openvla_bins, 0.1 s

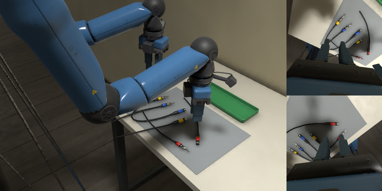R 167 58 910, 2 80 60, 3 59 -80, 28. L 38 -103 1056, 2 80 60, 85 31 -43, 28. Base. Camera 1570, -2 -80 -60

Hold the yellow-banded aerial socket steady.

121 125 144 127 118 122 75 126 128 132 128 138 135 77 128 128 128
